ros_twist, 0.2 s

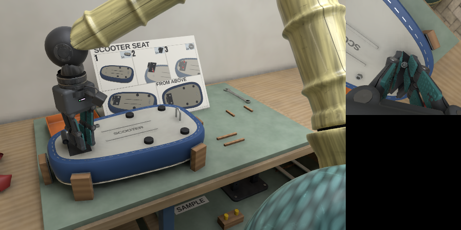R 662 -82 142, 1 1 -100, 0 100 1, 15. Camera 113 211 521, 57 -67 -47, -76 -65 0

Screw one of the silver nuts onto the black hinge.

twist: {linear: {x: 0.000, y: -0.001, z: 0.002}, angular: {x: -0.04, y: -0.03, z: 2.23}}
gripper: {position: 0.015}
